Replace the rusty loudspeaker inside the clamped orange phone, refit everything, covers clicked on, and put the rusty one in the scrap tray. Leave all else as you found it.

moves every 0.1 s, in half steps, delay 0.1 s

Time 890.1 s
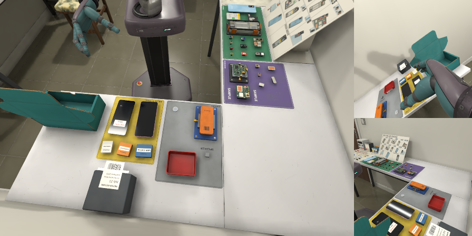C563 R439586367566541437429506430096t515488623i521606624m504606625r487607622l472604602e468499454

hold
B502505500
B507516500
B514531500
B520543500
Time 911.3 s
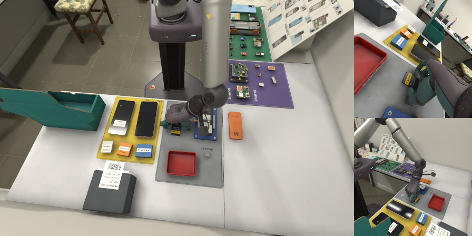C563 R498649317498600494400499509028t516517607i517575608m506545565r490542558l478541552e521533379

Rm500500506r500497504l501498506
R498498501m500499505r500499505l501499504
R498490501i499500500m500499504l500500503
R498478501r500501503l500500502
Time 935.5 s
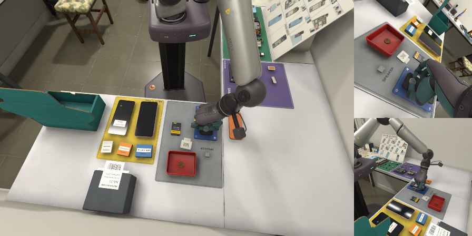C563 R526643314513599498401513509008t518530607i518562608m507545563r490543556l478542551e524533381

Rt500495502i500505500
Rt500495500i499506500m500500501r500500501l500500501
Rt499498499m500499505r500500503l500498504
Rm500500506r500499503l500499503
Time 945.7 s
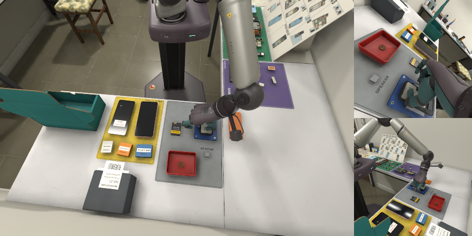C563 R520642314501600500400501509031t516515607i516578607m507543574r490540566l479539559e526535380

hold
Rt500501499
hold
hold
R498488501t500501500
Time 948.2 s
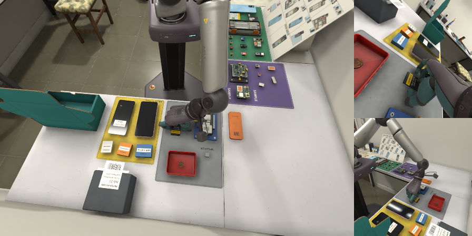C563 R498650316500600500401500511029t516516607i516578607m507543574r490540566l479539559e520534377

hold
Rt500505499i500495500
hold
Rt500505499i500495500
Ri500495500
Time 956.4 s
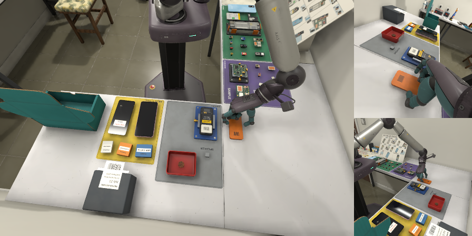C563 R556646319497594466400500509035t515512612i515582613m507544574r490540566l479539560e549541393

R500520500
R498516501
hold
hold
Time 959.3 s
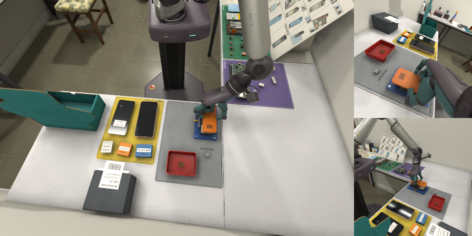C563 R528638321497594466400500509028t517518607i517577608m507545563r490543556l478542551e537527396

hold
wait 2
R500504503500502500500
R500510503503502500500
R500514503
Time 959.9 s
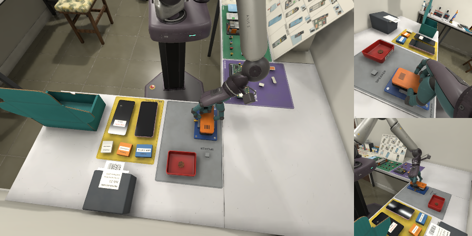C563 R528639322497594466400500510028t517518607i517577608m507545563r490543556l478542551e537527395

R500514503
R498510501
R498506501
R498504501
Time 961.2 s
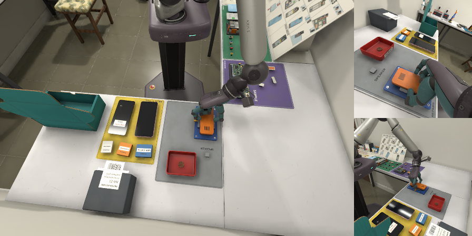C563 R528642322496594467401500510030t516517607i517578608m507545563r490543556l478542551e538529394

R495476503t499496504m500499505r500500503l501498503
R481478504m500499506r500499504l501497504
R464488508497500500500m500500506r500498506l500499504
R454502508m500500506r500499504l500499503
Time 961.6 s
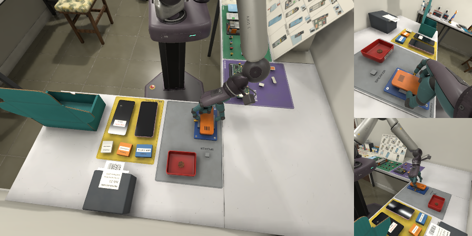C563 R526639322496594467401500510036t515512612i516582613m507544568r490542560l479540554e536526396

R456508507497500500500m500500505r500500503
R468514503r500500502l501500502
R483518500r500500502
R493520500r500500502l500500502
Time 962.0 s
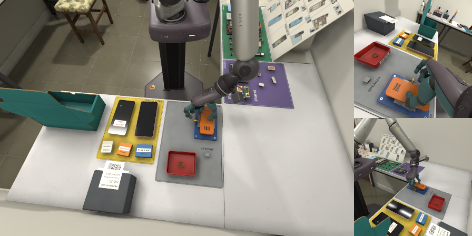C563 R520640323497594466400500510036t516511612i516582613m507544574r490541564l479539558e535525396

R494524499
R494524499t498500501r500499501
R493524497
hold
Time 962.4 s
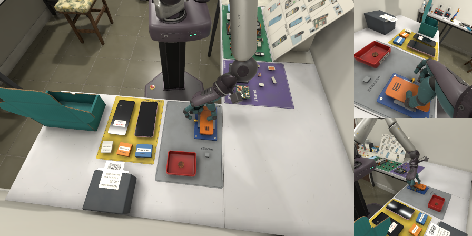C563 R521641323499594465400502509035t517512610i516582613m507544574r490540566l478539559e535526395

Rt497499503
R493512500t496499504
R491500501
R494492502t496499504
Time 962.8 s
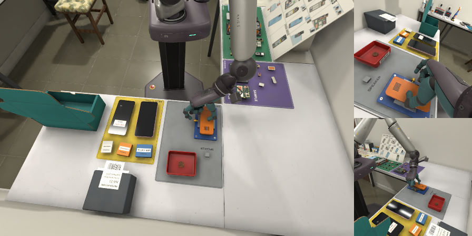C563 R520640322499594465401502510037t516511611i516582613m507544574r490540566l478539559e535525396

R495486503
R498488504501500504500t497501502
R498490504t498502501
Rt501501499
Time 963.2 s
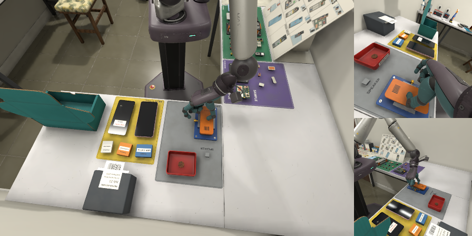C563 R519639323497594466400500510037t512511614i516582613m507544574r490540566l478539559e535525396

Rt503501498
hold
R498500501
R498504501
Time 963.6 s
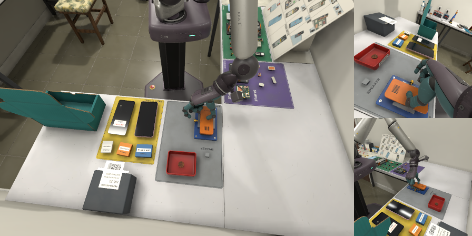C563 R520638323497594466400500510036t515512612i516582613m507544574r490540566l478539559e535525397

R498508501e499506491
R499516498e502512489
R499524498e505516487
R499526498e510518486
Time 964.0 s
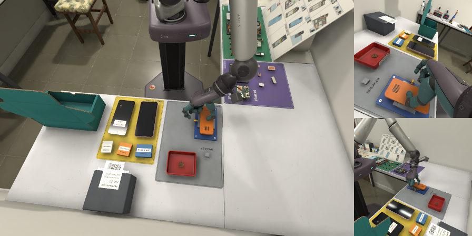C563 R520640322497594466400500510035t515513611i516582613m507544574r490540566l478539559e535526395

R496530498e511522485
R495532496t499498502e513522484
R493532497t499497503e513524484
R493532497t498496504
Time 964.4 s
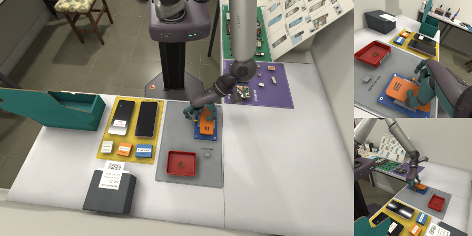C563 R520641322499594465400502509034t518514608i516582613m507544574r490540566l478539559e535526395

R494528499t496496505
R494514502t495496506
R495500503t494495506
R495488503t493495506
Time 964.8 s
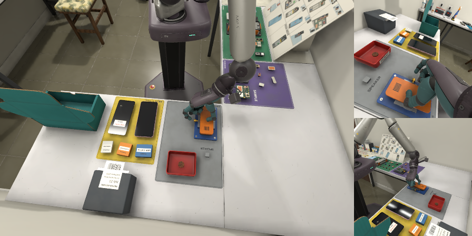C563 R520641322499594465400503510036t518512610i516582613m507544574r490540566l478539559e534526395

R498482504
R501486504t494497503
R501490504t496498501
Rt501502498
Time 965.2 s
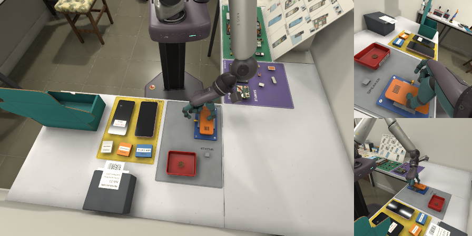C563 R520639323497594466400500510039t511509615i516582613m507544574r490540566l478539559e534525396

Rt504503497
hold
R500496503t502499503i499503505
R500484503t500497505
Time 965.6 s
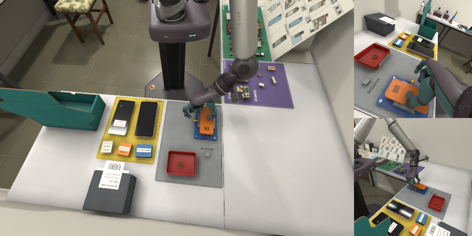C563 R520638323497594466400500510037t515511613i515583615m507544574r490540566l478539559e534525396

R498468504498500501500t500497504
R496442505493500500500
R495420511487500502500
R495406518481500501500
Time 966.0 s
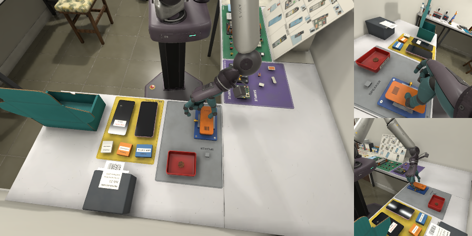C563 R520630323496593463400500510041t515508617i515585618m507544574r490540566l478539559e532520401

R496408522480500502500
R495426521484500501500e472462551
R496448515
R497472509496500501500
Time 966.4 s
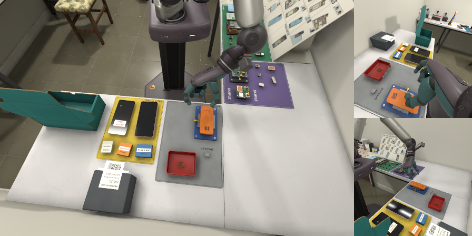C563 R519616326496589454400500510041t515508617i515585618m507544574r490540566l478539559e527512411

R496488505
hold
hold
hold
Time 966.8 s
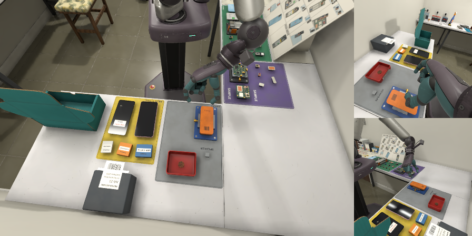C563 R519615326495588453400500510041t515508617i515585618m507544574r490540566l478539559e527512412

hold
hold
hold
hold
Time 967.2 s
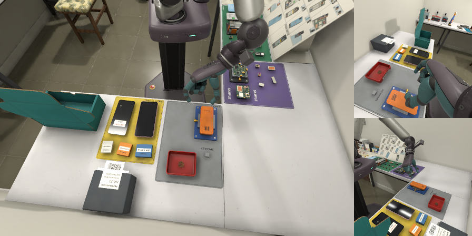C563 R519615326495588453400500510041t515508617i515585618m507544574r490540566l478539559e527512412

hold
hold
hold
hold
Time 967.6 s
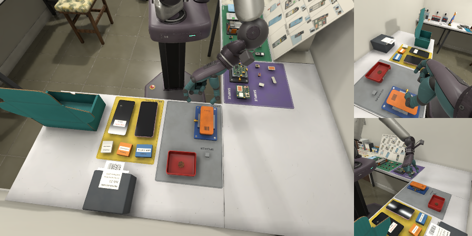C563 R519615326495588453400500510041t515508617i515585618m507544574r490540566l478539559e527512412

done
